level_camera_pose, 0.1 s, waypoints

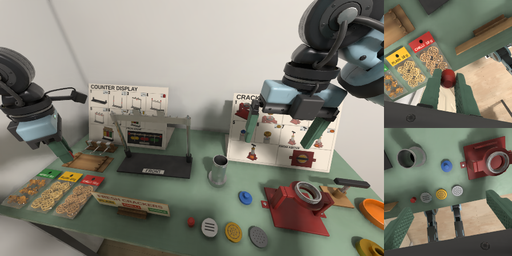R 187 198 231, 0 100 0, 99 0 -17, 110. L -329 267 250, 0 100 0, 61 0 -79, 21. Base. Camera 491, 0 59 81, 100 0 0
R547549308500600500599500483110 L418567313500600500561500421021 B500500500

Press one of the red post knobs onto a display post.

L419563320500600500567500426000 B500499500
